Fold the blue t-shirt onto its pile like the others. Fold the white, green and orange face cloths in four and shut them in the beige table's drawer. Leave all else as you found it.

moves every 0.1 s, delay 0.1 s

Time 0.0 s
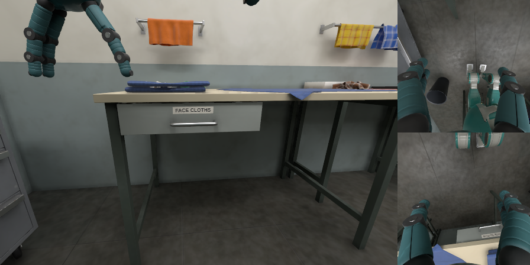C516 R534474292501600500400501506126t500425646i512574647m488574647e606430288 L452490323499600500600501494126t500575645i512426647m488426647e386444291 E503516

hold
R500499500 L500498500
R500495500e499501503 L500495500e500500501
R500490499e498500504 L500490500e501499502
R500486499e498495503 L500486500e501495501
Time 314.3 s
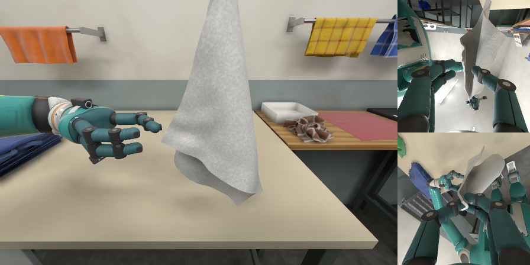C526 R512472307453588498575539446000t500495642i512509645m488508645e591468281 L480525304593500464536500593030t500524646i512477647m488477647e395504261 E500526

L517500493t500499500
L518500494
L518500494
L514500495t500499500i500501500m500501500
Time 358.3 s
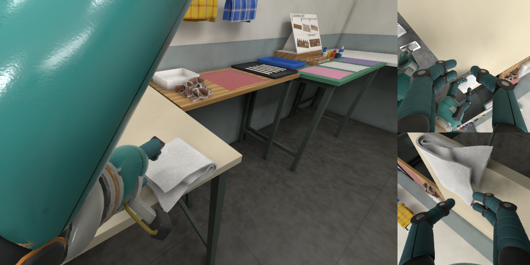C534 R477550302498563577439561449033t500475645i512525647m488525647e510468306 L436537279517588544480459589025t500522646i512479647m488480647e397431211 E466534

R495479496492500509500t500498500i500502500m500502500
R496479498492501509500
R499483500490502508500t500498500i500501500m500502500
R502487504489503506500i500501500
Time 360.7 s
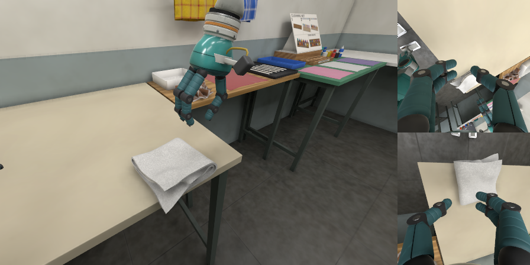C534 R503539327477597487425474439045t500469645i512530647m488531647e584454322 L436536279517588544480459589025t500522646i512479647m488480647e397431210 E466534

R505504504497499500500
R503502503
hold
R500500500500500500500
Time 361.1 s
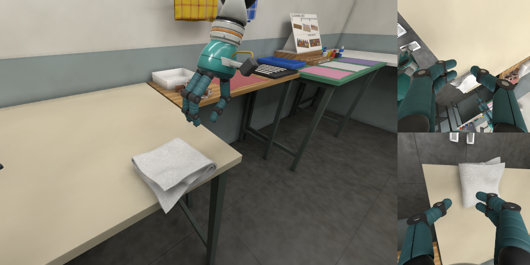C534 R506540329477596481426470439045t500469645i512530647m488531647e585456321 L436536279517588544480459589025t500522646i512479647m488480647e397431210 E466534

hold
hold
R499504499500499500500
R497508497t500499500i500501500m500501500
R495512495
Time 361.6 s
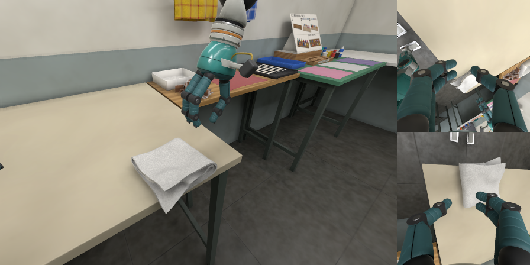C534 R505541329477596481427470439045t500469645i512530647m488531647e585457322 L436536279517588544480459589025t500522646i512479647m488480647e397431211 E466534

R494514494500499500500e491505503
R493516494e490505503
R493516494500499500500t500499500i500501500
R494516494500499500500
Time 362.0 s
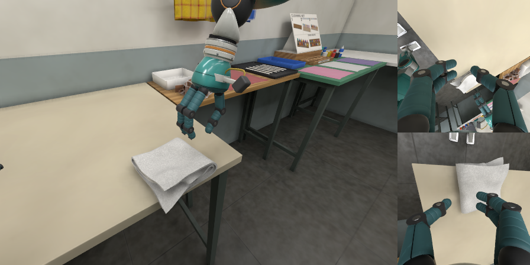C534 R503548326478596481428470438046t500468645i512531647m488531647e582459323 L436536279517588544480459589025t500522646i512479647m488480647e397431211 E466534

R494517495500499500500
R495517496500499500500
R496517497500499500500
R497515498
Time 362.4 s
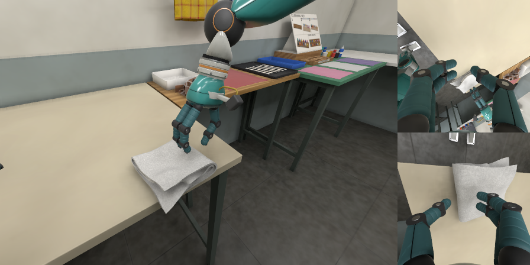C534 R500555324478596480429470437047t500467645i512532647m488531647e578463324 L436536279517588544480459589025t500522646i512479647m488480647e397431211 E466534

R499512498
R500509499
R499506500
R499503500
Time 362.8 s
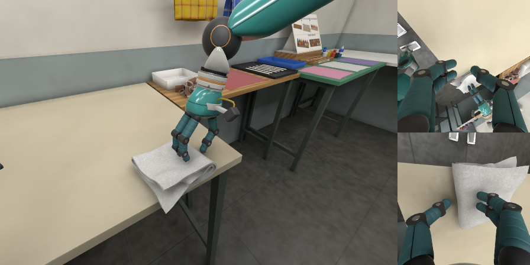C534 R500560323478596480429470436047t500467645i512532647m488531647e576467324 L436536279517588544480459589025t500522646i512479647m488480647e397431211 E466534

hold
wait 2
R500500499499500502500t500502500i500498500m500498500
R499500499498500503500t500507499i500495499m500495499
R499501499497500504500t500515496i500488497m500488497
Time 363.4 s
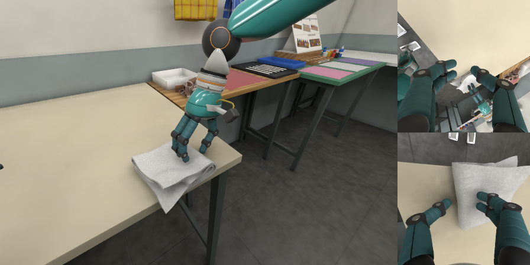C534 R499560323477595480429469437047t500467645i512532647m488531647e576468324 L436537279517588544480459589025t500522646i512479647m488480647e397431211 E466534

R499500500497500504500t500518495i500486497m500486497
R499499500497500504500t500521493i500482496m500482496
R499500499496500503500t500512497i500489498m500489498
R499501499497500503500t500506500i500493499m500493499
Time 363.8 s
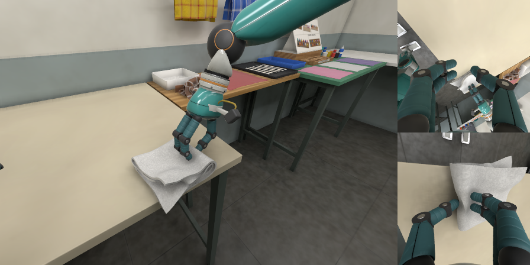C534 R499560323472593475431463438015t500486641i512518644m488517644e579469323 L436536279517588544480459589025t500522646i512479647m488480647e397431210 E466534

R498500499497500504500t500501501i500497500m500497500
R499501499497500504500t500498502i500499501m500499501
R499501499497500504500t500492504i500505502m500505502
R499501499497500504500t500490505i500505503m500505503
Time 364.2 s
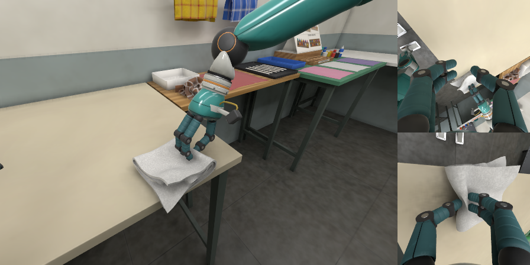C534 R498560322467590471433456440009t500488642i512515645m488514644e580472323 L436536279517588544480459589025t500522646i512479647m488480647e397431210 E466534

R499501499497500503500t500493503i500504502m500504502
R498502498497500503500t500503499i500497499m500497499
R498502498496500504500t500512496i500490497m500490497e500504499
R498503498496500504500t500520491i500484494m500484494
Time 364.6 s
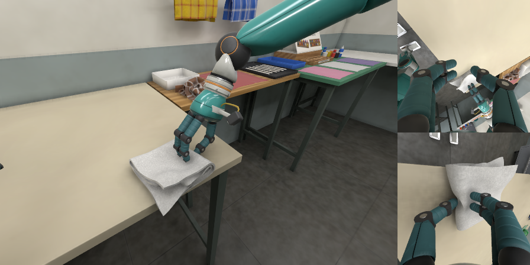C534 R497561322462586467436450442021t500481645i512519647m488518647e582474322 L436536279517588544480459589025t500522646i512479647m488480647e397431211 E466534

R498503498497500503500t500524488i500480492m500481492
R499503498498500502500t500522488i500481492m500482492
R499501499t500520490i500483493
Rt500519490m500483493
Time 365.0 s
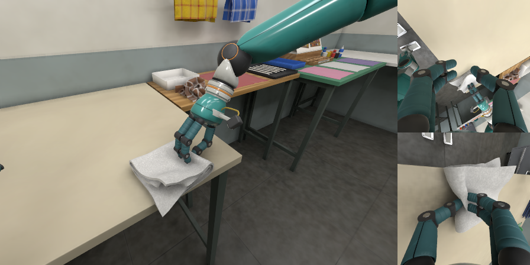C534 R496562321458583463438444445004t500490642i512512644m488512644e582476322 L436537279517588544480459589025t500522646i512479647m488480647e397431211 E466534

Ri500484493
Rm500482493
Rt500520489i500483492m500481492
Ri500482492
Rt500521488
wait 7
R500496499501500499500
R499491498502500497500
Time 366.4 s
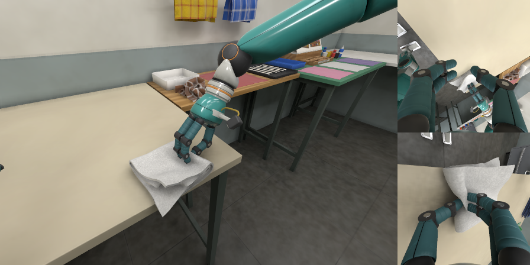C534 R496562320458583463438444445004t500490642i512511645m488512645e582476322 L436537279517588544480459589025t500522646i512479647m488480647e397431211 E466534

R497485498503500496500
R496480497504500496500
R495478496504500495500
R494478496504499495500
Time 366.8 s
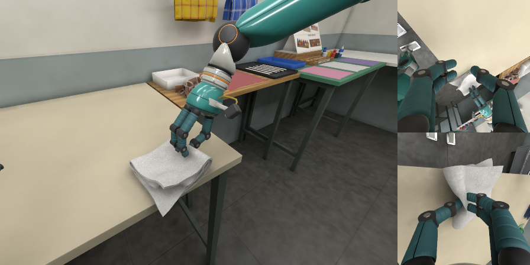C534 R495555319463587467435450442004t500490642i512511644m488512645e581471323 L436537279517588544480459589025t500522646i512479647m488480647e397431210 E466534

R493478495505499495500
R492479494505500494500
R491480494504500495500
R491480494504500495500e487482502
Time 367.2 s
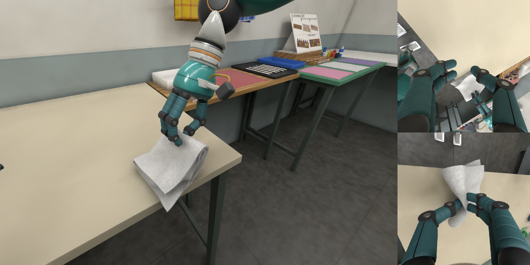C534 R492545317470592473432460439004t500490643i512511644m488511645e578463324 L436537279517588544480459589025t500522646i512479647m488480647e397431211 E466534

R491480494504500495500
R492480494504500495500
R492479494505500495500t500522488
R493479495505500494500
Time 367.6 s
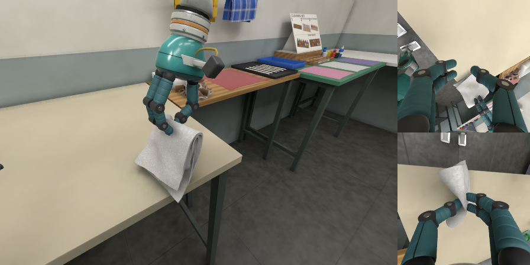C534 R489536315477595480429469436004t500490643i512510644m488511645e573456324 L436537279517588544480459589025t500522646i512479647m488480647e397431211 E466534

R495479496504502494500
R496478497504504495500
R497478498504505495500i500483492
R498478498504506495500m500481492e490482497
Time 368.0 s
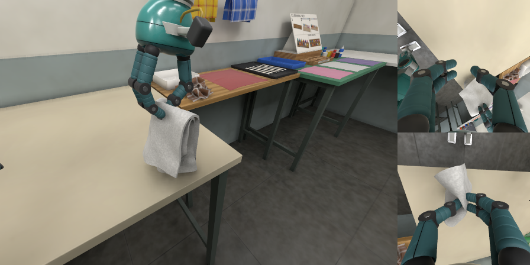C534 R487527314484598487425480438004t500490643i512510644m488511645e568449324 L436537279517588544480459589025t500522646i512479647m488480647e397431210 E466534

R498481498504506495500e491483497
R499486499503505496500t500523487e492488497
R499490500502503497500
R500493500501502497500
